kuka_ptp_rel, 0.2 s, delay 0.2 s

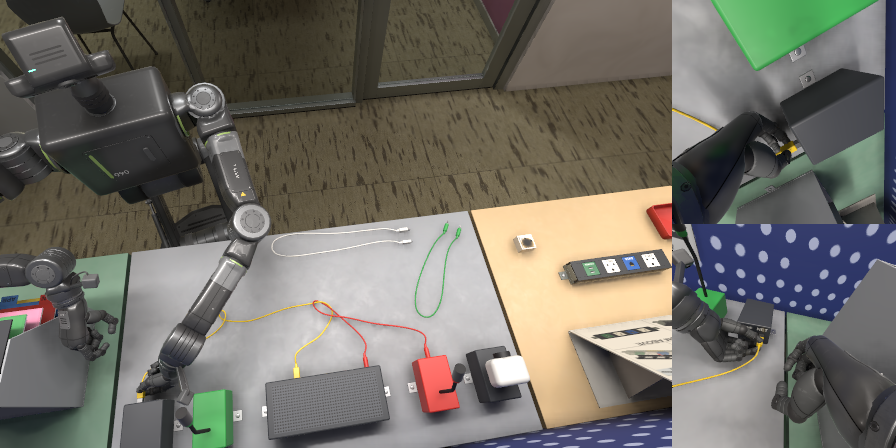R joints 103 53 -103 130 -134 79 -58, 472 -167 928, 20 31 -93, 86 -50 2, 8, tips 18 30 106, 18 64 108, 6 43 74, -10 40 66, -21 39 60. L joints 76 4 -72 53 -89 63 -53, 596 -142 872, 0 -96 -27, -9 -27 96, 5, tips 16 -47 121, 21 -69 127, 1 -65 123, -9 -33 67, -19 -34 60. Torso joints 245. Base. Camera 798 262 1851, -41 18 -90, 37 93 2

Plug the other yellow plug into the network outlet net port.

R: PTP_REL {A1 -0.04, A2 0.01, A3 -0.01, A4 -0.14, A5 0.01, A6 -0.12, A7 -0.09}
R: GRIP(8.1)
L: PTP_REL {A1 0.07, A2 -0.32, A3 0.09, A4 -0.81, A5 0.17, A6 0.10, A7 -0.53}
L: GRIP(0.0)
L: SET_thumb({thumb_x 3.0, thumb_y -6.4, thumb_z -3.7})
